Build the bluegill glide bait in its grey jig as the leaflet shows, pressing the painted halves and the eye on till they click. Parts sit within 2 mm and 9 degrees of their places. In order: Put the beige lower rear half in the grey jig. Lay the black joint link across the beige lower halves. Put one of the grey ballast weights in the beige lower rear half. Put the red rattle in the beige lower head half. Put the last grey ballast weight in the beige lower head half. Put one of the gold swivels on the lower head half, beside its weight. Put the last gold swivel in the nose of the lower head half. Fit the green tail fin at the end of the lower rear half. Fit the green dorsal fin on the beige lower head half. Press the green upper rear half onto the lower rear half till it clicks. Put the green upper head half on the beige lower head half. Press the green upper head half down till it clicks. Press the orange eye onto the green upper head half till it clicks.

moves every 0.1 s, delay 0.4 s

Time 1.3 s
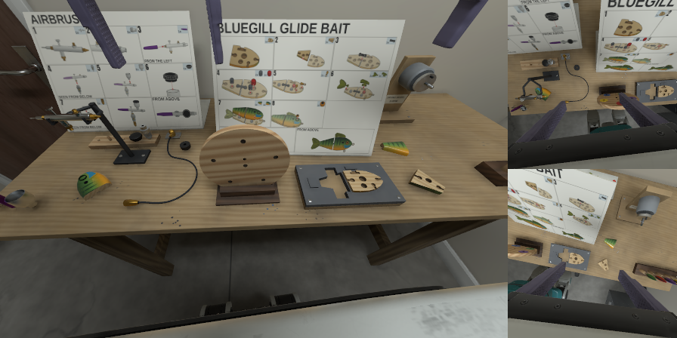C549 R577520320500600500599500513128e603481256 L467526317500600500599500512128e421478260 E494550

hold
R500498500 L500498500
R500492500e500492500 L500492500e500492500
R500485500e500484500 L500485500e500484500
R500479500e500480500 L500479500e500480500
R500475500e498478501 L500475500e502479500
R500475500e498478500 L500475500e501479500
R500479500e500479500 L500479500e500480500
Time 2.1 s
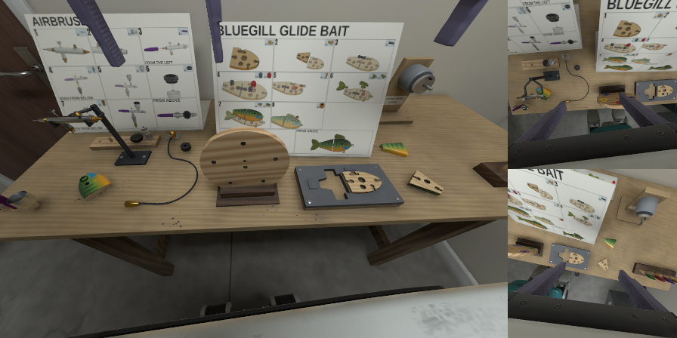C549 R577520320500600500599500513128e603482255 L467525316500600500599500512128e421479260 E494550

R500480500e500480500 L500480500e500480500
R500480500e500480500 L500480500e500480500
R500481500e501480500 L500481500e500480500
R500481500e500480500 L500480500e500480500
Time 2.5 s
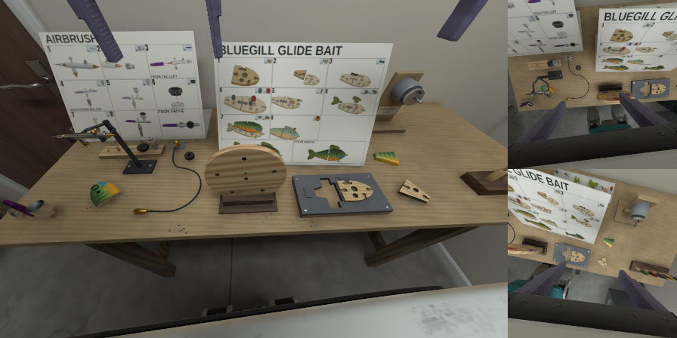C549 R577519320500600500599500513128e603482256 L467524316500600500599500512128e421479260 E494550

R500481500e501481500 L500481500e499480500
R500481500e501480500 L500481500e499480500
R500484500e502481499 L500484500e498480500
R500490500e503486499 L500490500e498485500
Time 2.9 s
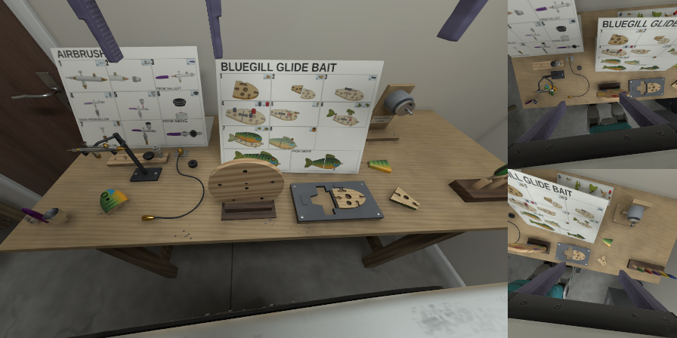C549 R577519320500600500599500513128e603482256 L467524316500600500599500512128e421479260 E494550

hold
hold
hold
hold
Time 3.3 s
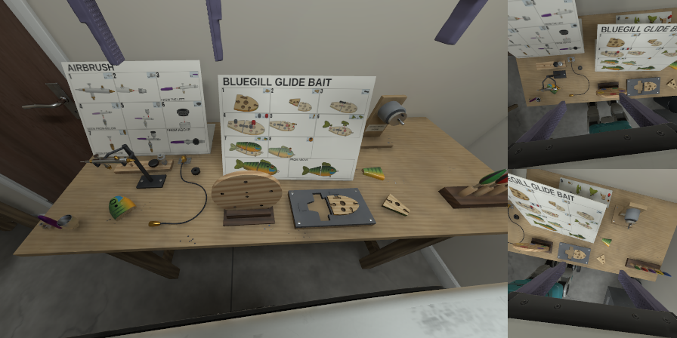C549 R577520320500600500599500513128e603481256 L467525316500600500599500512128e421478260 E494550

hold
hold
R501500500500501500500
R503499499501502500500
R506498497501503500500 L500500500
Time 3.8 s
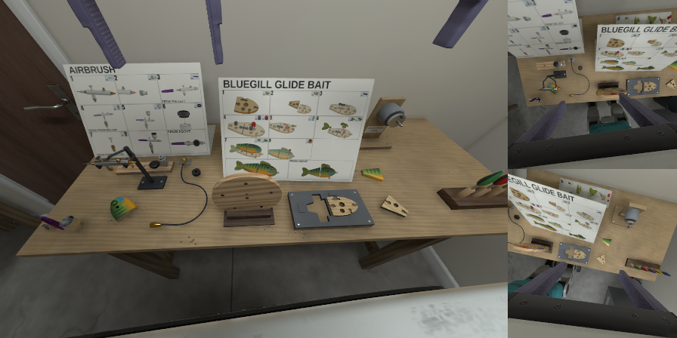C549 R577520320500600500599500513128e604481256 L467526316500600500599500512128e421478260 E494550

R509498496501505500500
R512498496502507500500e504499489
R515498495502508500500e505499486
R516498493503509501500e507501485
R518499491503511501500e509503483
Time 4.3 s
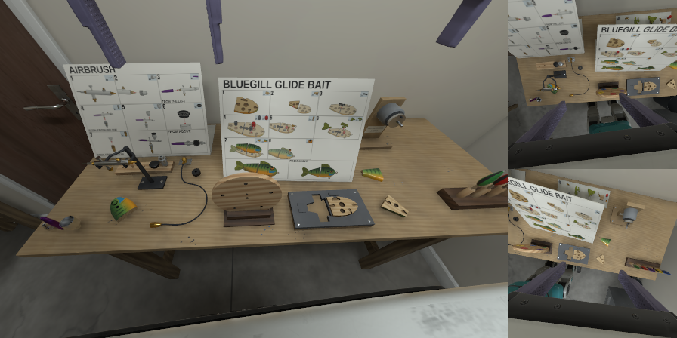C549 R579520320500600501600500510128e604482254 L467526316500600500599500512128e421478260 E494550

R520499490503512501500e510504482
R522500489503513502500e511505481
R523501488503514502500e511507479
R523503487503515503500e512509479
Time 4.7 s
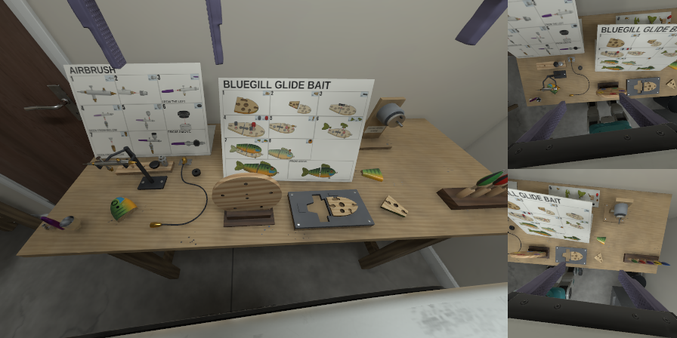C549 R585519317499600505600501498128e607482249 L467526316500600500599500512128e421478260 E494550

R523505487503515503500e512511478
R523508486503516504500e513513477
R522510486503516505500e513515477
R520512486502516506500e513518478
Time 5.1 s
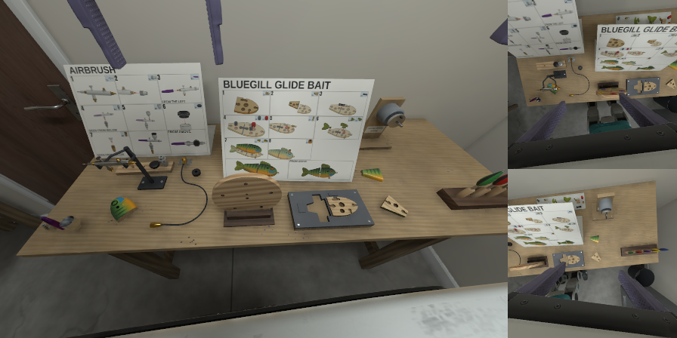C549 R594520313498599510597504478128e612485240 L467526316500600500599500512128e421478260 E494550

R518515487502516507500e513520480
R515518489502516508500
R512520490501515508500
R508521492501514509500
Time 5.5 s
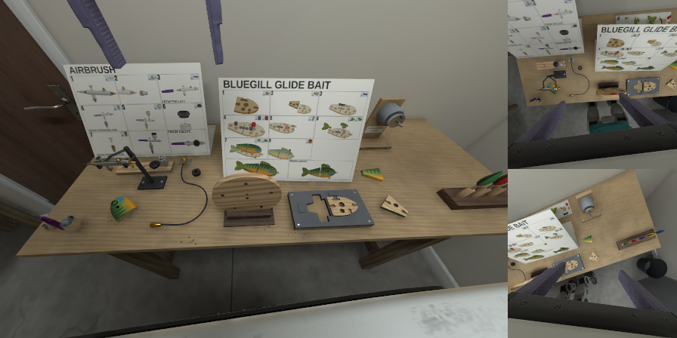C549 R604523307494599516589513455128e618491230 L467526316500600500599500512128e421478260 E494550

R503523494500513509500e512527488
R499524496500512509500e512529492
R496524499500511510500e511529495
R491523502499510510500e510529499
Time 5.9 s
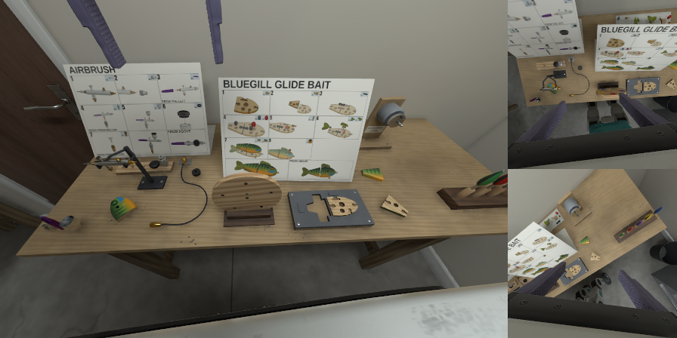C549 R611531302486597521573524436128e625501221 L467526316500600500599500512128e421478260 E494550

R487522504499509509500e509529503
R482522506498509510500e508528507
R476523508495509511500e508528513
R471523509492509511500e508528521
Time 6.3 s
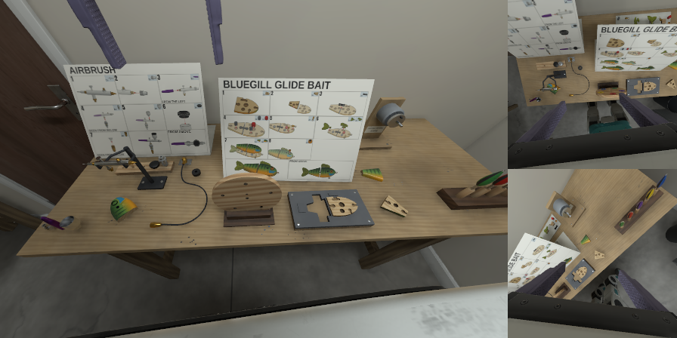C549 R611541300476594526555535424128e630514217 L467526316500600500599500512128e421478260 E494550

R467521509490509511500e506524525
R464518508490508509500e505521526
R463515508490507506500e503517528
R464511507490506504500e502509529
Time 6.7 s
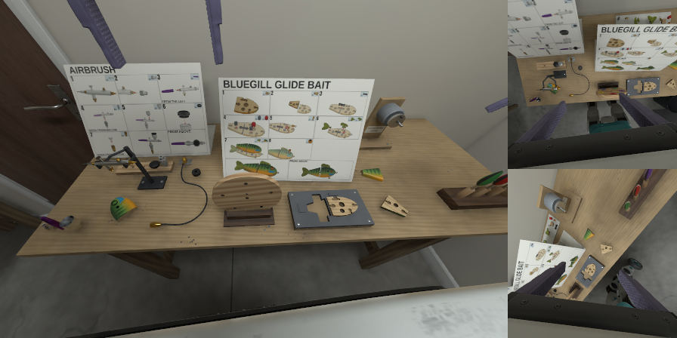C549 R603551303465590526537539416128e634527220 L466526317500600500599500512128e421478260 E494550

R465510504490506502500e500506528
R467507503491506500500e499502527
R469506501492506499500
R472504500493507497500
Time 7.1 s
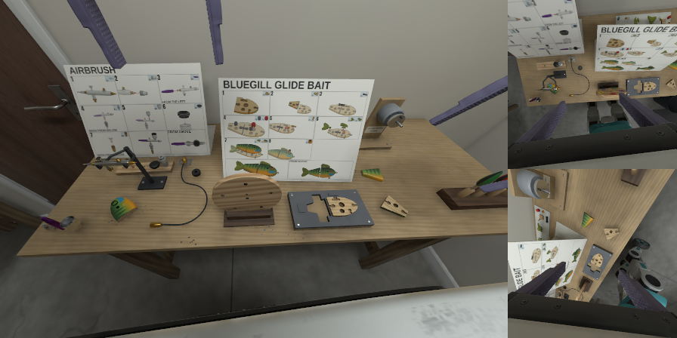C549 R588560306456588517522529407128e635536231 L467526316500600500599500512128e421478260 E494550

R476503499493507495500e495495525
R479503498494507494500e495486520 Le498498500
R483503498495507494500e495484514
R484502496495509492500e494480515
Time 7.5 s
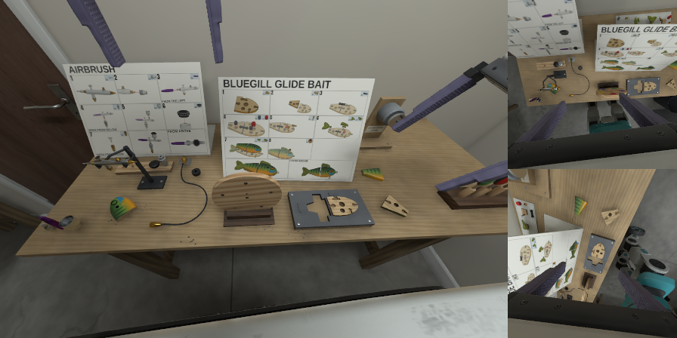C549 R575562307457590509514517402128e635537244 L467526316500600500599500512128e421478260 E494550

R487502495494511490500e492476517
R492503496494511490500e493479514
R497504496495512491500e492482512
R499503496496512491500e493483509
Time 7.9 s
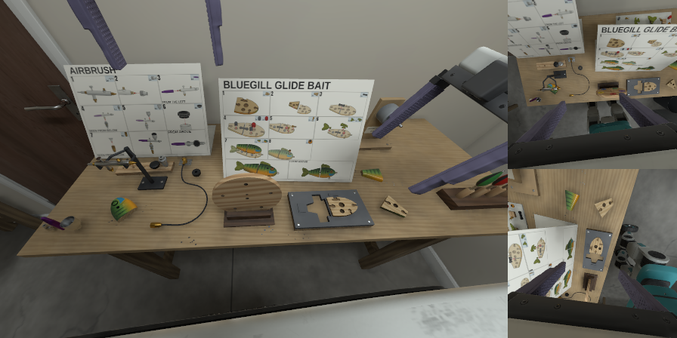C549 R564565307464593504504506400128e633534252 L466526317500600500599500513128e420478260 E494550

R501503496497511491500e493483507
R502502497498510492500e494484505
R503501497499509493500
R504500498499508494500e495487502
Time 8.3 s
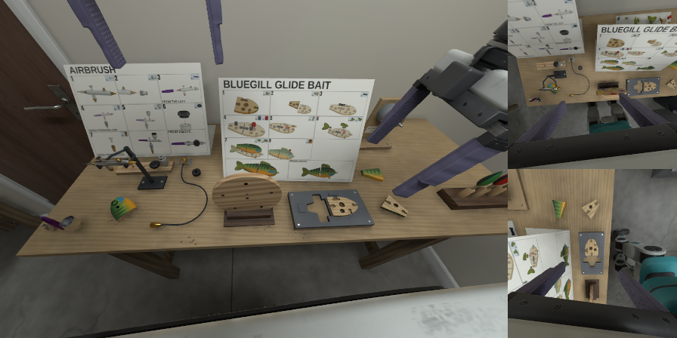C549 R560566305480598501487498401128e629524259 L467526316500600500599500512128e421478260 E494550

R504500498500507494500e495487500
R503500499500506495500e496489500
R502500499500504497500
R502500499500502499500
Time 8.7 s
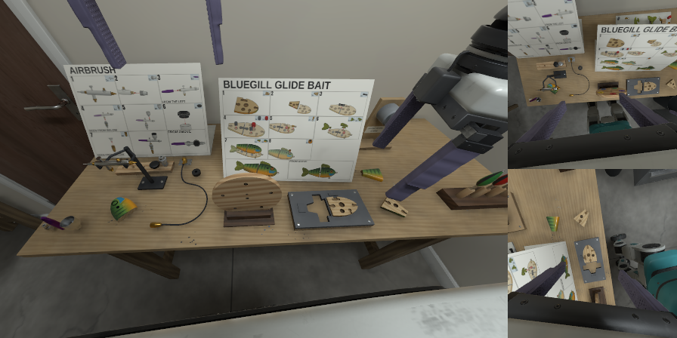C549 R561567303492600500471498404128e626518262 L467526316500600500599500512128e421478260 E494550

hold
R500500500
hold
hold
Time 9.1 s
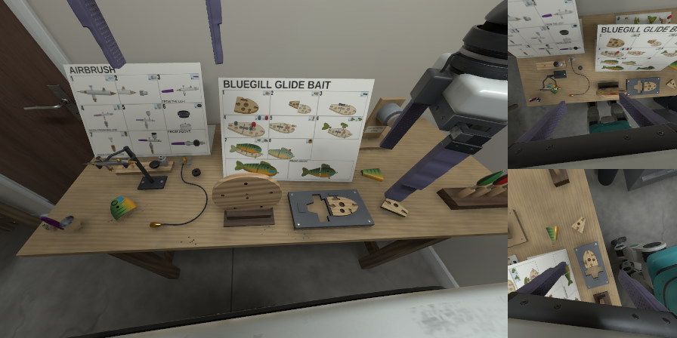C549 R562567303499600500462500408128e624513262 L467526316500600500599500512128e421478260 E494550

hold
E509498
E529492
E549487
E554486
E539490
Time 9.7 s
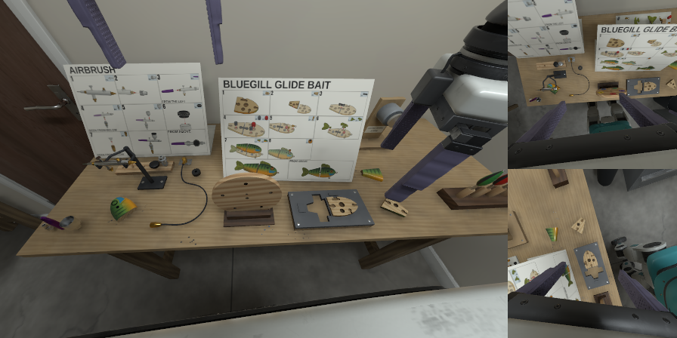C549 R563567302499600500461500408128e625513262 L467526317500600500599500512128e421478260 E494549

hold
hold
hold
hold
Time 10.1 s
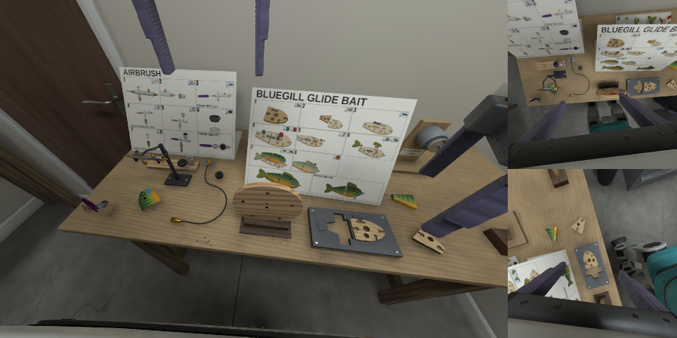C547 R575568289500600500445500417128e628514237 L484527320500600500600500494128e428479274 E504547

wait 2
B500500499
B497500493
B492500482
B486500468
R501500498 L501499498 B481501456
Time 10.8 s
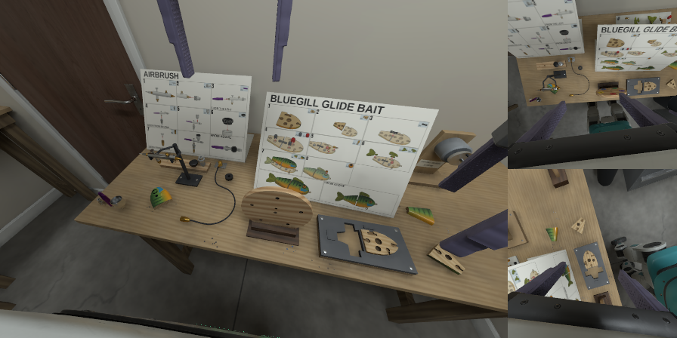C546 R578568285500600500441500419128e629515231 L488527321500600500599500489128e430479277 E507546

R501500498 B477501445
L501500499 B473502437
R501499499500501499500 B470502431
B469502428
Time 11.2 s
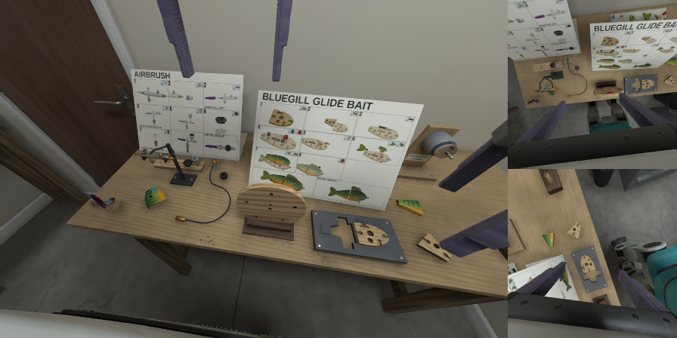C546 R578568285500600500441500419128e629515231 L488527321500600500599500489128e430479276 E507546

R500500499500500500500 L500499500 B469502426
B470502428
B471502432
B473502438
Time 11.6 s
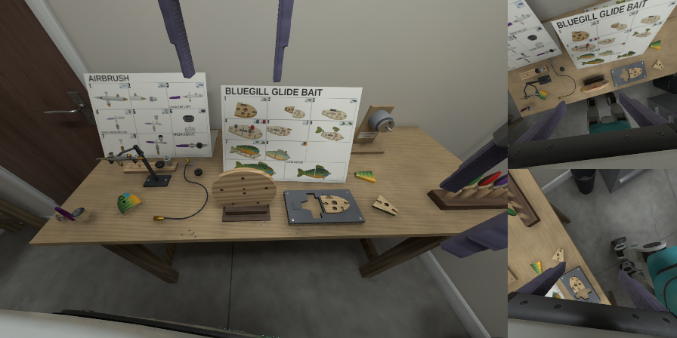C546 R578568285500600500441500420128e629515231 L488527321500600500599500489128e430479276 E507546

R499499501 B477501446
B482501456
L499501501 B487501468
R499501501 B492500482
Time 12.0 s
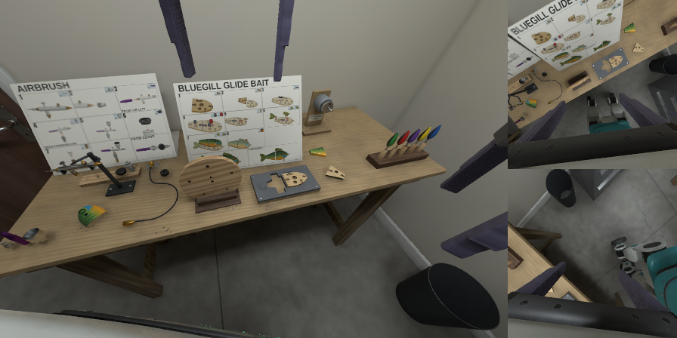C546 R578568285500600500441500420128e629515231 L488527321500600500599500489128e430479277 E507546

L498500501 B498500493
R499500502 B503500492
B507500481
R501500500 B510499467
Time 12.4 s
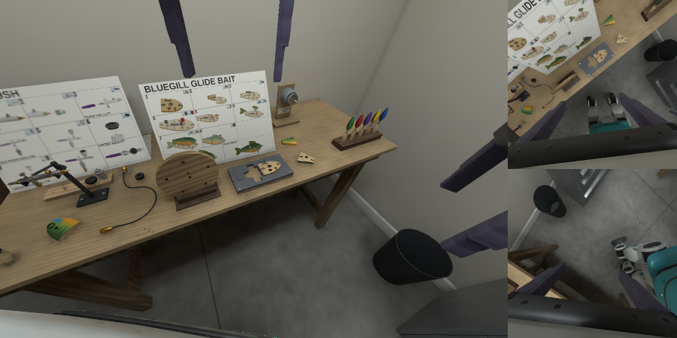C546 R578568285500600500441500420128e629515231 L488527321500600500599500489128e430479277 E507546

B514499456
L502500500 B517499447
B520499438
R500501500 B521499432
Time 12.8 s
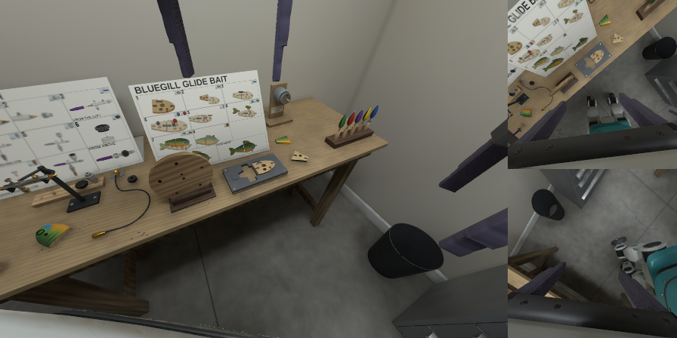C546 R578568285500600500441500420128e629514231 L488527321500600500599500489128e430479277 E507546

B523499428
R501500499 L501500499 B524498425
B524498425
B523498427
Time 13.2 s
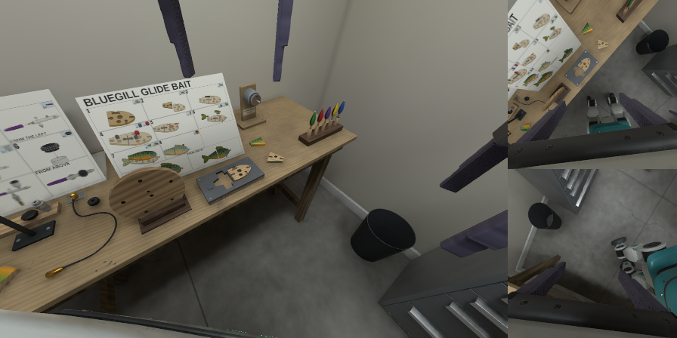C546 R578568285500600500441500420128e629515231 L488527321500600500599500489128e430479277 E507546

B521499432
B519499438
B517499445
B515499455
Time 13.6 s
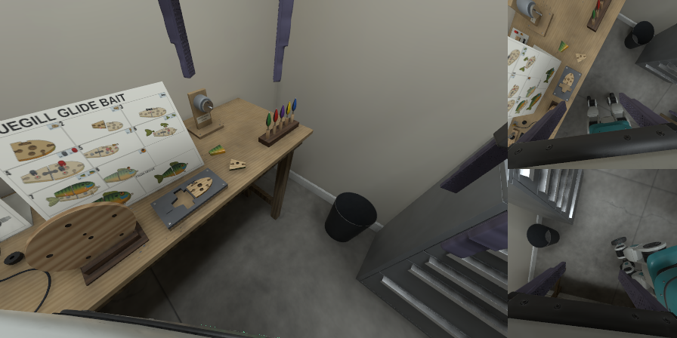C546 R578568285500600500441500420128e629515231 L488527321500600500599500489128e430479277 E507546

R500500501 B511500466
B507500478
L498499499 B503500490
R499500500 B501500501
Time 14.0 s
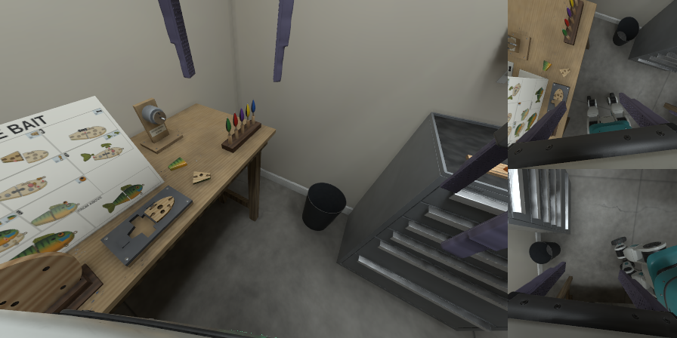C546 R578568285500600500441500420128e629515231 L488527321500600500599500489128e430479277 E507546

R499500500 L499500500 B503500510
B507500519
B510500527
L499501501 B513500534
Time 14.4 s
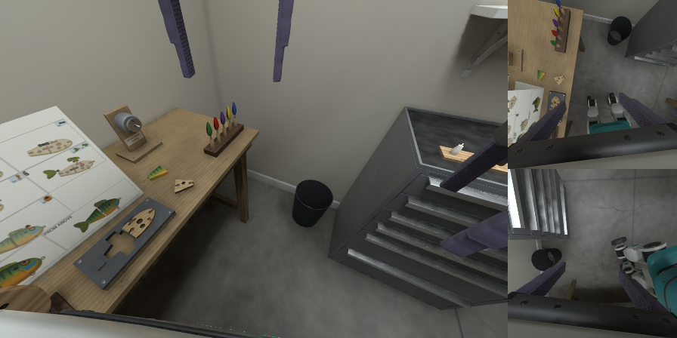C546 R578568285500600500441500420128e629515231 L488527321500600500599500489128e430479277 E507546

R499500501500499500500 L499500500 B516501541
B518501548
B520501555
B522501560
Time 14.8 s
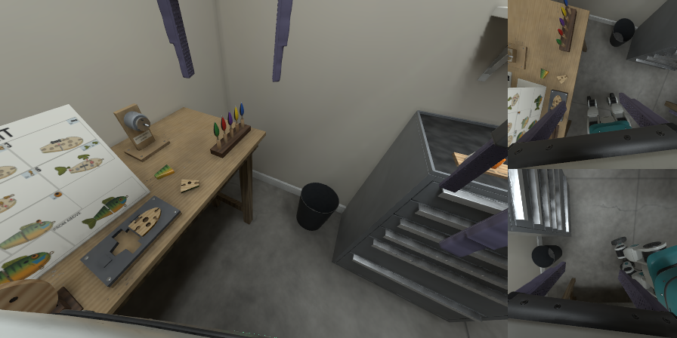C546 R578568285500600500441500420128e629515231 L488527321500600500599500489128e430479277 E507546

L499500500 B525501565
B526502570
B527502574
B528502577
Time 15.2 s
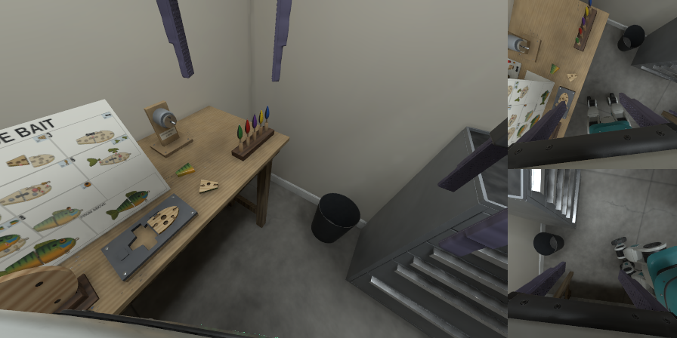C546 R578568285500600500441500419128e628514231 L487527321500600500599500489128e430479277 E507546

B529502579
B530502581
B530502581
B530502581
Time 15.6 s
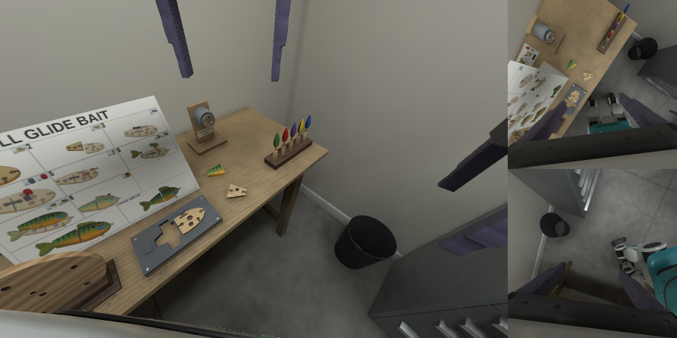C546 R578568285500600500441500419128e628514231 L487527321500600500599500489128e429479277 E507546

R499500500 B530503580
B529502578
B528502575
B526502571
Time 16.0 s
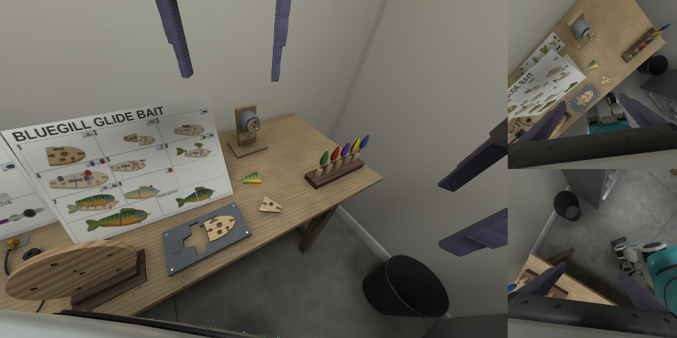C546 R578568285500600500441500419128e628514231 L487527321500600500599500489128e429479276 E507546

B525502567
B523501562
B521501557
B518501551
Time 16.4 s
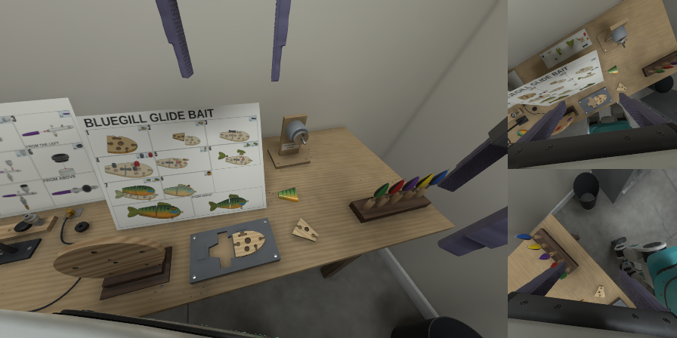C546 R578568285500600500441500419128e628514232 L487527321500600500599500489128e429479276 E507546

R500499499 B516501544
B514500536
R501500499 L501500499 B511500529
B508500521
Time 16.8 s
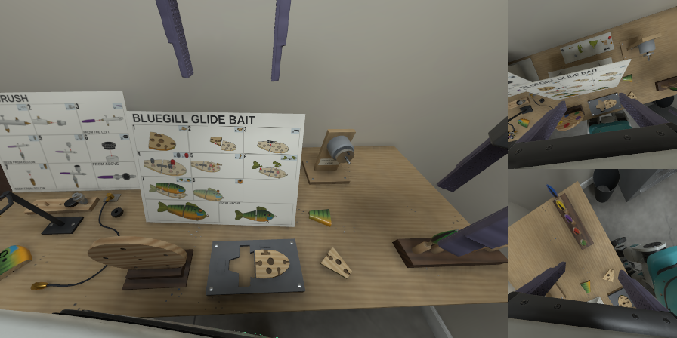C546 R578568285500600500441500419128e628514231 L487527321500600500599500489128e429479276 E507546

B504500513
L501499500
R501500499
R501500499 L501500499
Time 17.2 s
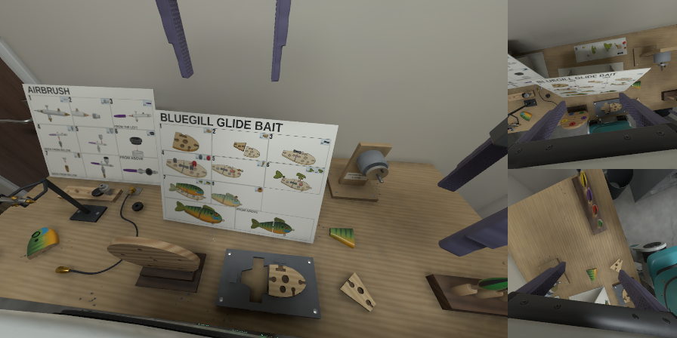C546 R578568285500600500441500419128e629514231 L487527321500600500599500489128e429479276 E507546

hold
hold
hold
hold
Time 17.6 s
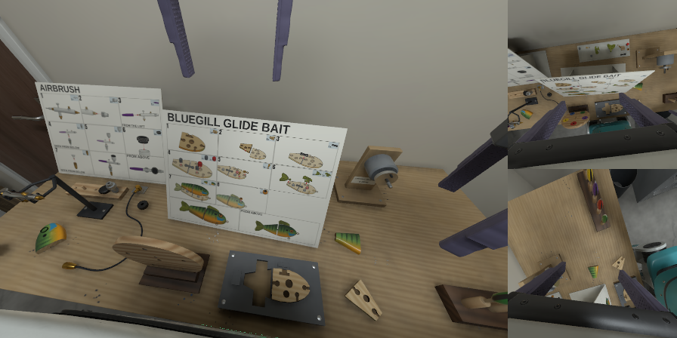C546 R578568285500600500441500419128e629515231 L488527321500600500599500489128e430479277 E507546

R498503498500493500460 L489503502
R495506496499485500460 L476506504
R491510494498475499460 L460510506
R488514493498467499460 L449513508e459507494
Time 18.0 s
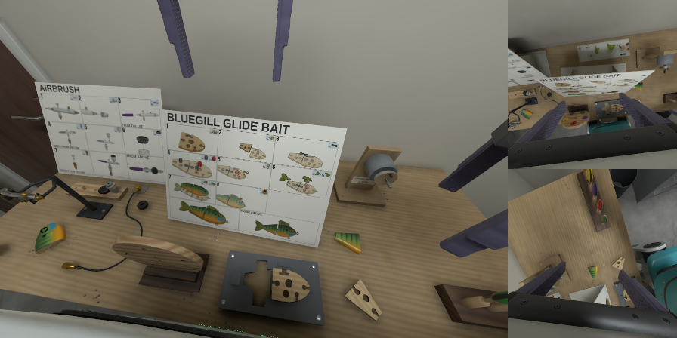C546 R578568285500600500441500419128e629515231 L488527321500600500599500489128e430479277 E507546

R487515492498464500470 L444514509e458509492
R488515491497464500500 L444514508e459512492
R489515491497464500500 L444515508e461515492
R488515492497464500500 L445514508e465516492
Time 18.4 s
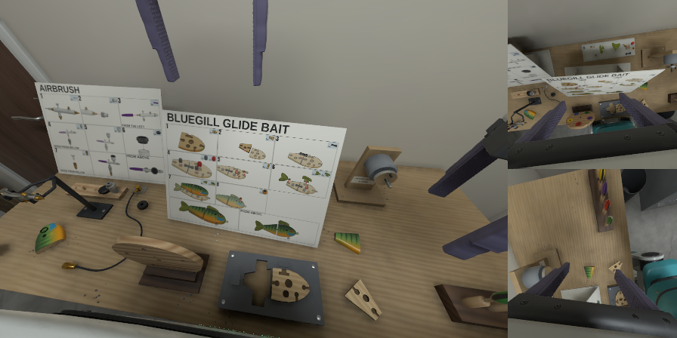C546 R576570284500600499455499411110e629515232 L481529322500600500599500489128e421481277 E507546

R488515491497464501500 L454511507e473513493
R488515491497464501500 L466508506
R489515491497464501500e496500512 L478506504
R488515491496464502500e495498512 L486504502
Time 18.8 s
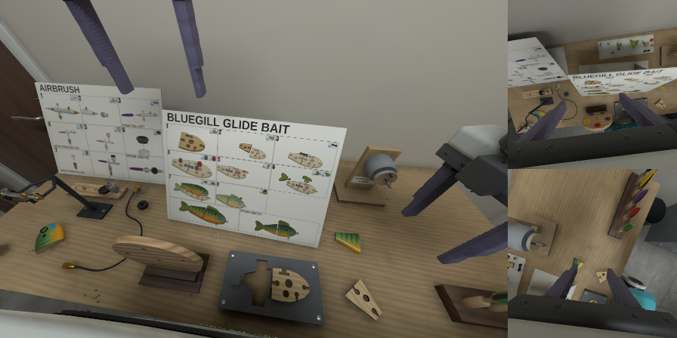C546 R571578280503600496515496401069e628516236 L453536326501600500599499489128e402486273 E507546

R488515492496465502500 L491502501
R488515492496465502500 L495501500
R488515491496464502500 L498501500
R488515491495464503500e493501516
